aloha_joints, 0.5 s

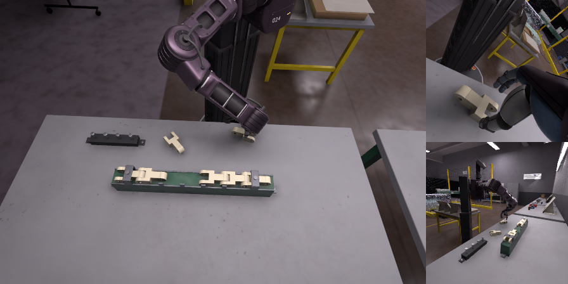R joints 97 75 -129 105 -56 67 70, 314 -290 59, 0 0 -100, -53 85 0, 55, tips 13 5 105, 20 73 105, 5 73 105, -8 34 56, -18 33 50. Torso joints 717. Base. Camera 596 -697 739, -39 34 -86, 62 79 3
[1.700, 1.314, -2.244, 1.837, -0.976, 1.162, 1.215, 0.69, 0.013, 0.005, 0.105, 0.020, 0.073, 0.105, 0.005, 0.073, 0.105, -0.008, 0.034, 0.056, -0.018, 0.033, 0.050, 0.717, 0.000, 0.000, 0.000]

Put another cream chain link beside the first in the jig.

[1.535, 1.281, -2.159, 1.776, -0.989, 1.110, 1.165, 0.58, 0.013, 0.009, 0.105, 0.020, 0.068, 0.105, 0.005, 0.068, 0.105, -0.008, 0.034, 0.056, -0.017, 0.033, 0.050, 0.718, 0.000, 0.000, 0.000]
